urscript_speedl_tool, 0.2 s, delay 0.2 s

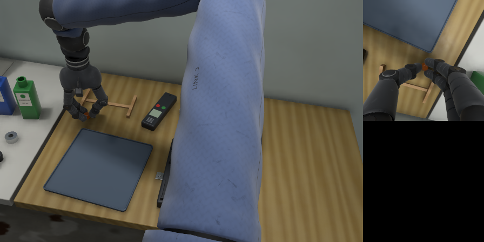R -240 760 772, 1 100 0, -100 1 -9, 4, tips 0 -15 177, 15 12 178, -15 12 178. Base. Camera 806, 4 71 70, 100 -6 0

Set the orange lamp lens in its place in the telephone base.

speedl(in_tool([0.069, -0.185, -0.040, -0.01, -0.01, 0.40]), a=5)
rq_move(255)
set_thumb([0.000, 0.000, 0.000])
set_index([0.000, 0.000, 0.000])
set_middle([0.000, 0.000, 0.000])
set_base([0.000, 0.000, 0.00])
